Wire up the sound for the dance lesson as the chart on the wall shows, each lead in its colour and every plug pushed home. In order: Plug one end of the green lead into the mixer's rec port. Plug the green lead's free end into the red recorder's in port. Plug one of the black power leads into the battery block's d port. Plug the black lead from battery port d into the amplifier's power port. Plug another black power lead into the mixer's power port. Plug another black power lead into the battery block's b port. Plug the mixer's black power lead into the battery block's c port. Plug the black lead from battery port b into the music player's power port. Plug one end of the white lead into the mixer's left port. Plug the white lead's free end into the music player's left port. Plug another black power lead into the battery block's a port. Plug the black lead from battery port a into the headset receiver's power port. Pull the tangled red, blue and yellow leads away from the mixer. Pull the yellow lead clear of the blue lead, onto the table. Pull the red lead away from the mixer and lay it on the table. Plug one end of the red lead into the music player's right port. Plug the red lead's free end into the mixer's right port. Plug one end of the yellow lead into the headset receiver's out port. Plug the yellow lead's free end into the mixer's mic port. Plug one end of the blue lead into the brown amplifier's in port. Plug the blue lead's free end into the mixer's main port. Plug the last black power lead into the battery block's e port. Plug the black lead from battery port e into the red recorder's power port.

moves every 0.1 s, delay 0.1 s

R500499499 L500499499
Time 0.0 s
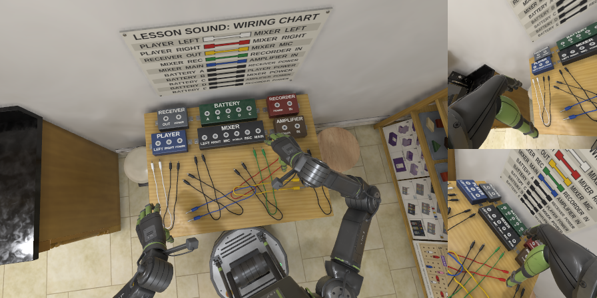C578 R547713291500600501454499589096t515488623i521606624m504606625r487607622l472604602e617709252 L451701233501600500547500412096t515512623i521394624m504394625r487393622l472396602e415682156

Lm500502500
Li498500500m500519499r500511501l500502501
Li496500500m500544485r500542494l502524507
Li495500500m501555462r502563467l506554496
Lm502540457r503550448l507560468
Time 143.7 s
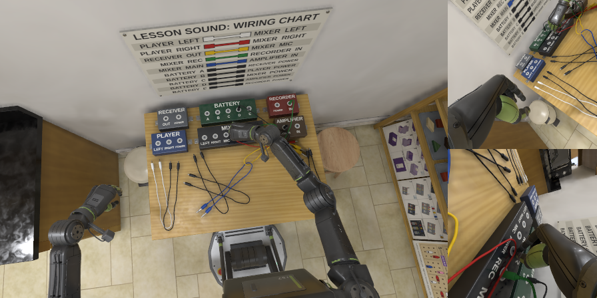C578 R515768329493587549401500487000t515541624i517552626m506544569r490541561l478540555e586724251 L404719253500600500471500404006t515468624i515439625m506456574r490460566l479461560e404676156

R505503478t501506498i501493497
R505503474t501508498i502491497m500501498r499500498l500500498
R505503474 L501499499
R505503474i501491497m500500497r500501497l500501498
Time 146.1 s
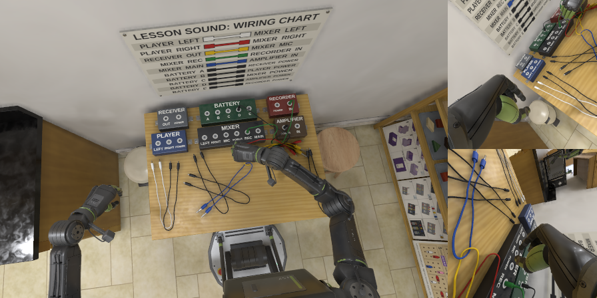C578 R516753304491585552401500484005t515532624i515561625m506544574r490540566l478540559e605730246 L405719252500600500471500404006t515468624i515439625m506456574r490460566l479461560e404675156

R459498490512492504500l500499501
R451502487514490505500
R448505487514489505500
R454510489513490505500
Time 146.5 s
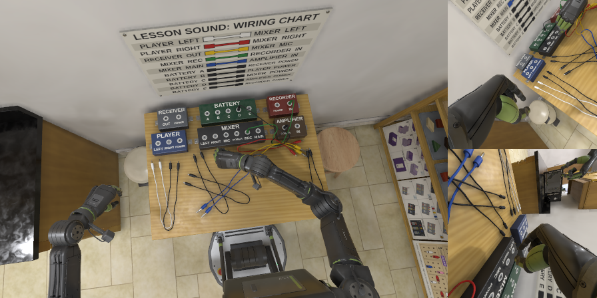C578 R496753300479574564404498471005t515532624i515561625m506544574r490540566l478539560e595733245 L404719252500600500471500404006t515468624i515439625m506456574r490460566l479461560e404675156

R462514491511492505500
R474518493507494505500
R485519495505496503500
R493516497503498502500
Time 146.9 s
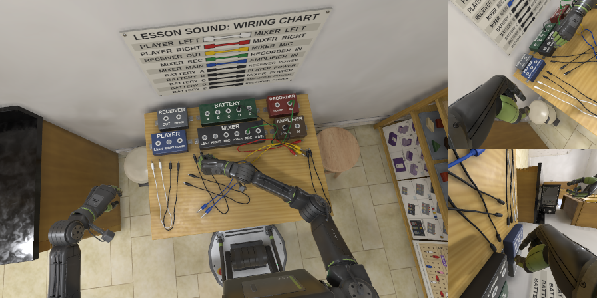C578 R480760297467563570408497460005t515532624i515561625m506544574r490540566l478539560e585736243 L404719252500600500471500404006t515468624i515439625m506456574r490460566l479461560e404675156

R498513498
R500507498
R501501499
hold
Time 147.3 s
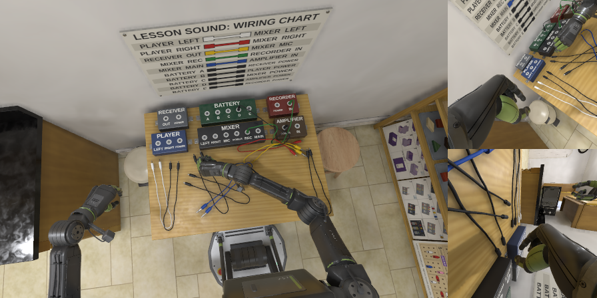C578 R479765296466562571409497459005t515532624i515561625m506544574r490540566l478539560e583737241 L405719252500600500471500404006t515468624i515439625m506456574r490460566l479461560e404675156

hold
hold
hold
R501498500
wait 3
R502505500500499500500
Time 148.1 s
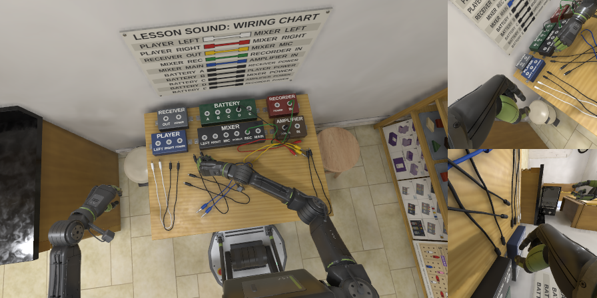C578 R479765297466562571409496459005t515532624i515561625m506544574r490540566l478539560e583737241 L405719252500600500471500404006t515468624i515439625m506456574r490460566l479461560e404675156

R502512501
R502518501
R501520500500499500500
R502521500
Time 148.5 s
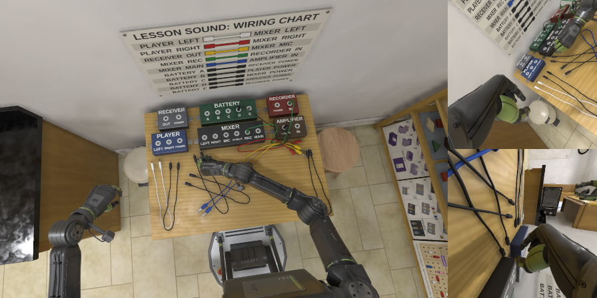C578 R479769297465562571409497458005t515532624i515561625m506544574r490540566l478539560e583738241 L405719252500600500471500404006t515468624i515439625m506456574r490460566l479461560e404675156

R502521500
R501517498
R501511498
R501507499
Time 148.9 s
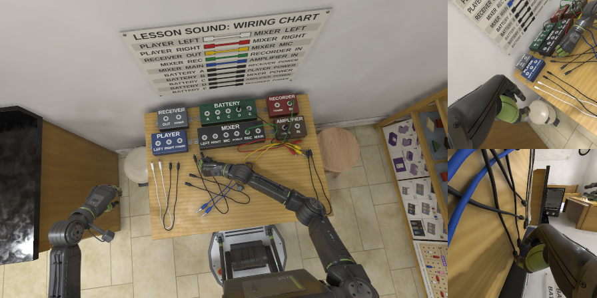C578 R479779298464562570410497457005t515532624i515561625m506544574r490540566l478539560e582739239 L405719252500600500471500404006t515468624i515439625m506456574r490460566l479461560e404675156

R501506499
R501504499
R501503499
R501502499500499500500
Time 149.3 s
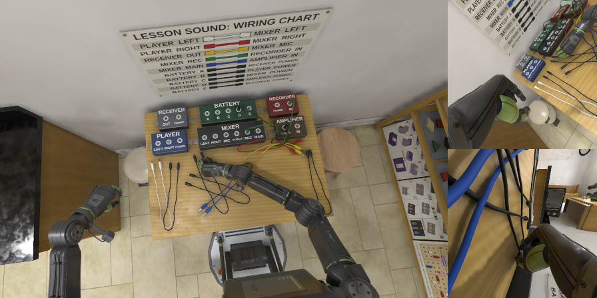C578 R479781298464562570410497457005t514532624i515561625m506544574r490540566l478539560e581739239 L405719252500600500471500404006t515468624i515439625m506456574r490460566l479461560e404675156

Rt502499501
hold
Rt503499501
Ri500501501
R502502500t504499501i500502501
Rt503505500i500496500
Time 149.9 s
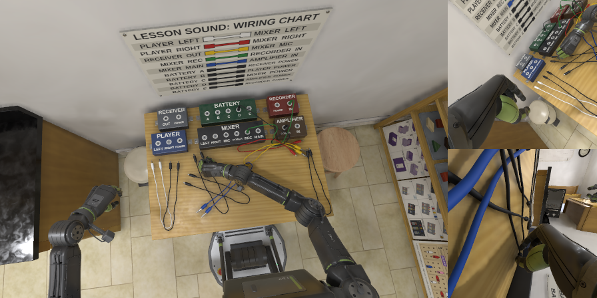C578 R479782297464561570410496456005t513532624i515561625m506544574r490540566l478539560e581739239 L405719252500600500471500404006t515468624i515439625m506456574r490460566l479461560e404676156

R502503499t502506500i500494500
Rt502507500i501494500
Rt502506500i501493500
Rt501506500i501492499
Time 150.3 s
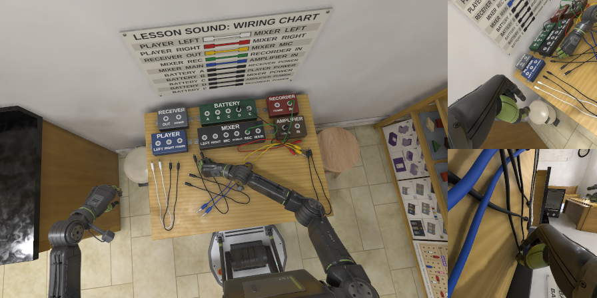C578 R479781297463561570410496456000t514537625i516558627m506543574r490540566l478539560e581739239 L405719252500600500471500404006t515468624i515439625m506456574r490460566l479461560e404676156

Rt501505499i501492498
Rt502510497i502487496m500500498r500500498l501500499
Rt502510497i502487496m500500497r500500497l501500497
R503503500m500500497
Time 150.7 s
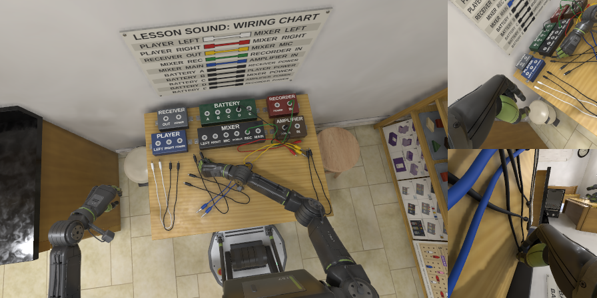C578 R479781297463561570410496456000t514541625i516556627m506544573r490540565l479539559e581739239 L404719252500600500471500404006t515468624i515439625m506456574r490460566l479461560e404676156

Rm500500497r500500497l500500497
Rm500500497r500500497l500501498
Rr500501498
hold
L502499500t500495500i500504500
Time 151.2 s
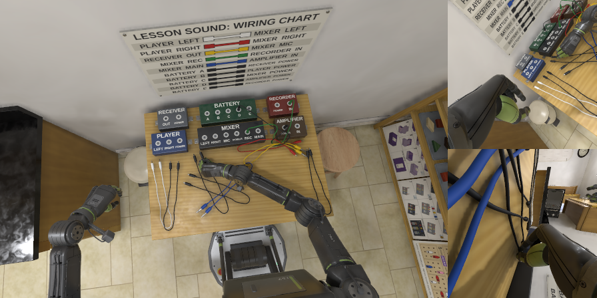C578 R479781297463561570410496456000t514541625i516556627m506544568r490541561l479540555e581739239 L405719252500600500471500404006t515468624i515439625m506456574r490460566l479461560e404676156

R503501500 L508502505501503501500
R503499500r500500499 L516506511501507502500i501505500
R503496500 L524510516502511504500t501498499i501503499l500500499
R503493500 L531513521502514505500t501493498i501507498m500500498r500500498l500500498
